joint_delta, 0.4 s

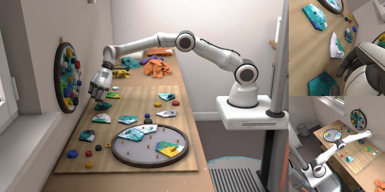R joints 7 56 49 20 81 -142, 844 45 44, 35 1 -94, -2 100 0, 9, tips 25 45 155, 25 88 157, 9 61 105, -14 57 94, -30 56 85. Torso joints 406. Base. Camera 511 1525 679, 6 -93 -37, -100 -4 -4

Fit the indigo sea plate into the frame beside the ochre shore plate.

R499514502506489496491t500505500i501490500m500500500r500500499l500500500 B500500500
